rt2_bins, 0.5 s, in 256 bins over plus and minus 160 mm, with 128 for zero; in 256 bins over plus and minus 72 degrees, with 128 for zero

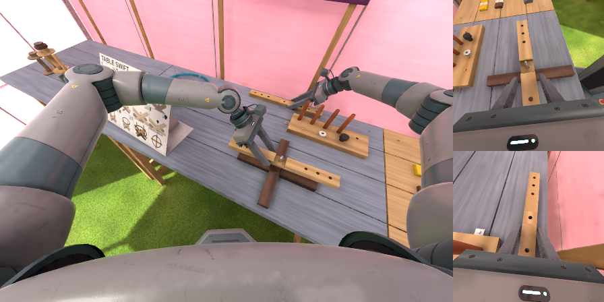R 792 -386 24, 35 56 -75, 86 -51 3, 45. L 431 -173 90, -31 -58 -75, -89 47 0, 60. Base. Camera 125 -4 582, 56 -2 -83, -4 -100 0

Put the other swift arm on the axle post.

0 128 128 128 128 129 128 255 128 128 128 128 128 128 136 128 128 128
